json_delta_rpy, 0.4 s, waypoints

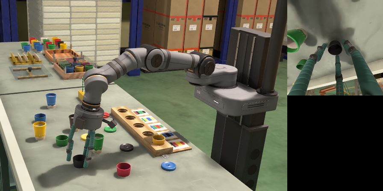R 763 127 28, 17 -4 -98, -26 96 -9, 63. Base. Camera 1114 1258 706, -44 -83 -34, -89 45 6

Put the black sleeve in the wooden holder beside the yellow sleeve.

{"arm": {"position": {"x": 0.2, "y": 0.0, "z": 0.1}, "rotation": {"roll": 0.0, "pitch": -0.1, "yaw": 0.0}, "grip": 0.37}}
